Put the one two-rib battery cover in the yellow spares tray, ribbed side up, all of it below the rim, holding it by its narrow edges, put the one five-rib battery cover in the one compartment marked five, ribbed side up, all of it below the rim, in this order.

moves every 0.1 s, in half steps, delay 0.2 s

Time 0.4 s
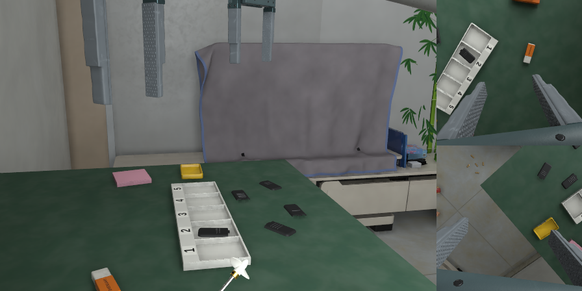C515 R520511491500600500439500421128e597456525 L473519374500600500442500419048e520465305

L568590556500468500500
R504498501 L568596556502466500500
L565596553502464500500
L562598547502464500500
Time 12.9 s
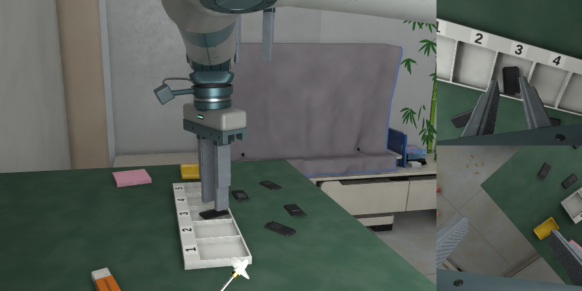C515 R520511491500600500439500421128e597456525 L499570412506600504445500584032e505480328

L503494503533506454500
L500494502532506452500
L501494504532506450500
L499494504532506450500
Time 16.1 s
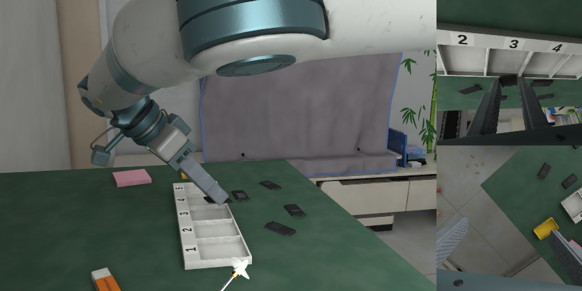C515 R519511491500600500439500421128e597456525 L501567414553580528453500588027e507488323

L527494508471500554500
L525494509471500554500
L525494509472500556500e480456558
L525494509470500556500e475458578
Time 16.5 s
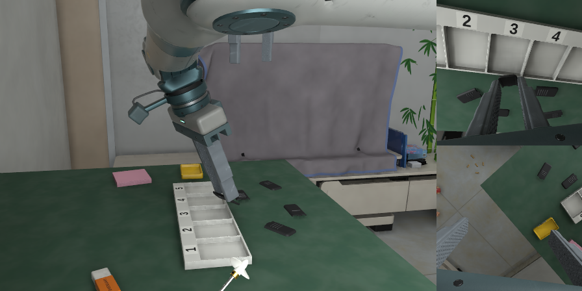C515 R520511491500600500439500421128e597456525 L505566415527595514453500588027e506482326

L525494509470500556500e472458593
L523494509469500554500
L522496507471500554500
L520494508471500554500
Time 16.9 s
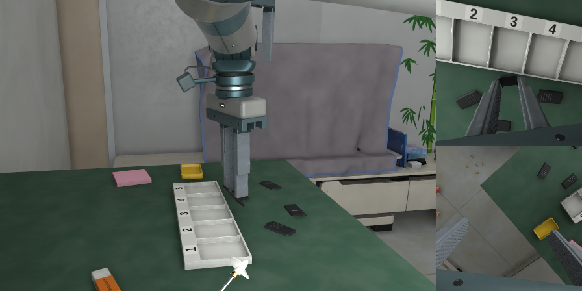C515 R520511491500600500439500421128e597456525 L509566416496600497453500588027e502475339

L522496507471500554500
L522496507469500554500
L522494507469500554500
L520494508470500556500
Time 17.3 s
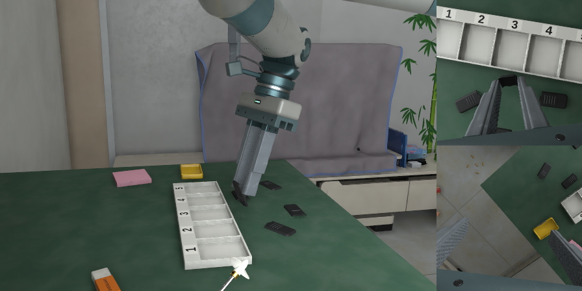C515 R519511491500600500439500421128e597456525 L512566417463591480453500588027e499472363

L520494506473500553500e521518684
L518494506476502549500e537504680
L515492505480500537500e540492649
L511496504485500526500e538490612
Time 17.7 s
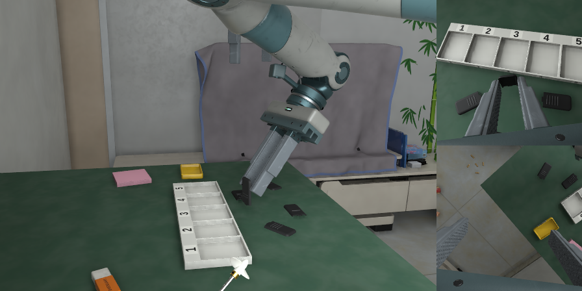C515 R519511491500600500439500421128e597455525 L515565418438572467453500588027e502474393

L506512501491500514500e527494574
L504530499495500507500e517508549
L502532498e508520525
L502526500e503522512
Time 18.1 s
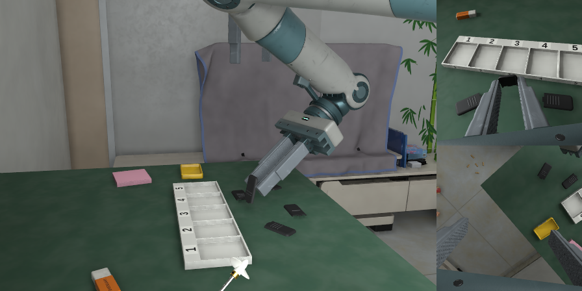C515 R520511491500600500439500421128e597455525 L516567419430561463453500588027e507473408

L507516503e502518508
L511510504500500500521e502512510
hold
L507502503
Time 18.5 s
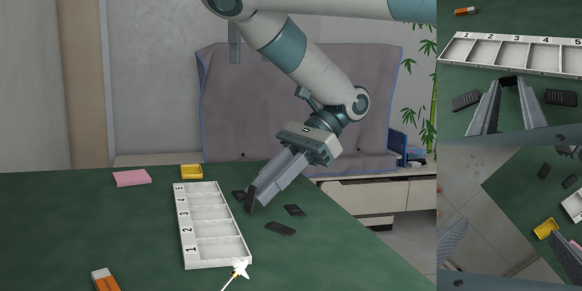C515 R520511491500600500439500421128e597455525 L517570419430561463453500588027e508476411

hold
hold
hold
L502498500500500498494
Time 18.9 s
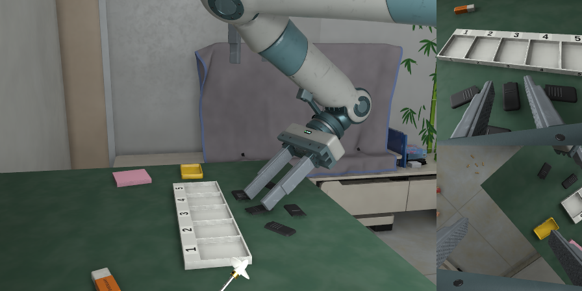C515 R520511491500600500439500421128e597455525 L517571419430561463453500588048e508477411

L504498499503500493500
L504496501507500486500
L507496503515500476500
L507496503521500465500
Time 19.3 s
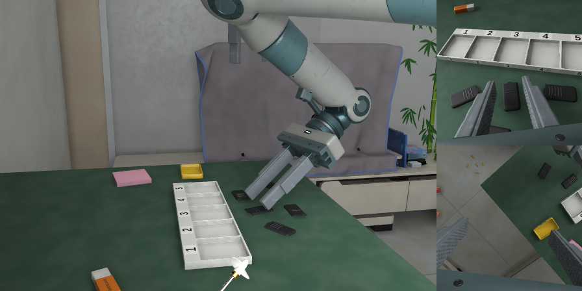C515 R520511491500600500439500421128e597455525 L518571419431563463453500588042e507475409

L509494502525500455500
L509494502528500451500
L509492504529500448500
L509494504529500448500
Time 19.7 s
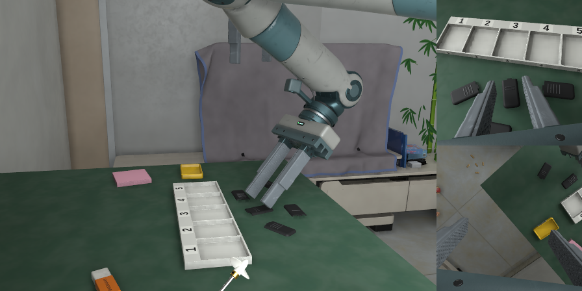C515 R520511491500600500439500421128e597455525 L519570420448581472453500588042e502469390

L508492506529500448500
L507492505529500448500
L507492505530500450500
L507492505527500455500e511516377
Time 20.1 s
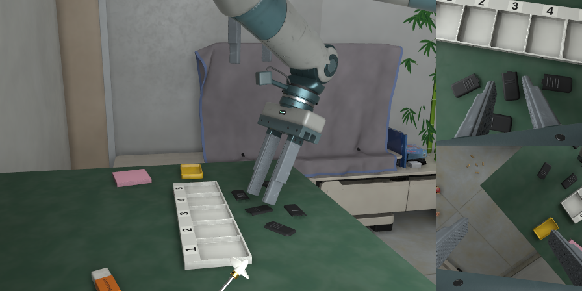C515 R520511491500600500439500421128e597455525 L520570420471594484453501588042e499468364

L505492505521500466500
L503492503515500476500
L505496503509500486500
L502498502
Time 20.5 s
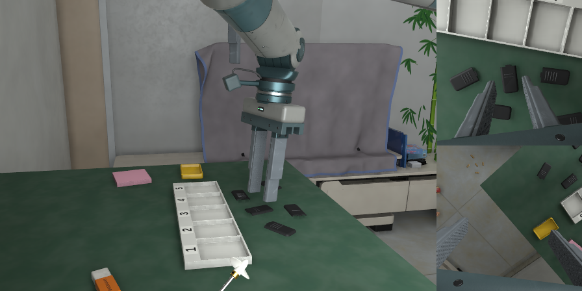C515 R519511491500600500439500421128e597455525 L520569421496600498453500588042e501470347

hold
hold
hold
hold
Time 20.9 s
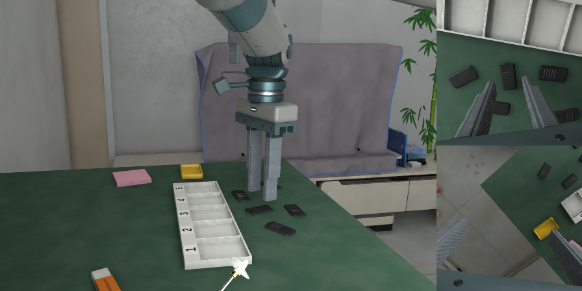C515 R519511491500600500439500421128e597455525 L520569421500600500453500588042e501471344

hold
L504498499
hold
L504500499
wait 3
L500506498500502500500
L497514497
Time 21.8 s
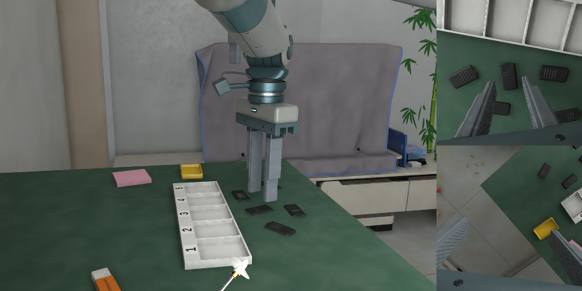C515 R519511491500600500439500421128e597455525 L520569421500600500453500588042e501471344

L497520497500504500500
L499520496
L500518498
L502518500
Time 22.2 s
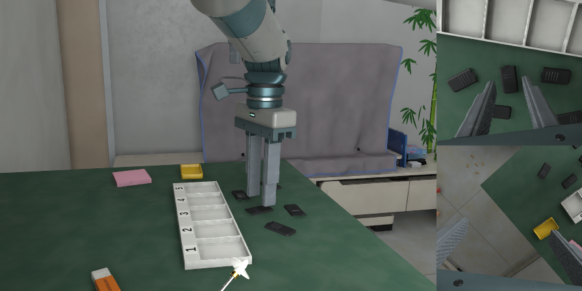C515 R519511491500600500439500421128e597455525 L520572420500600500455500589042e501472344

L502518502
L502518502
L502514500
L502510500
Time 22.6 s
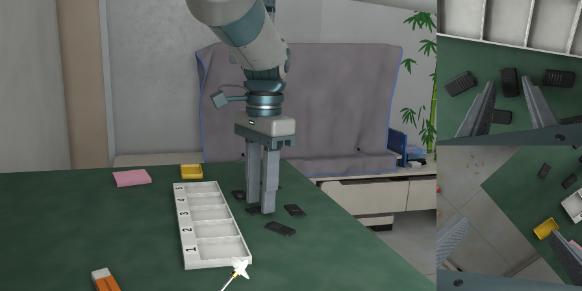C515 R520511491500600500439500421128e597455525 L520575420500600500455500589042e501474345

hold
hold
hold
L502502500500500500481
hold
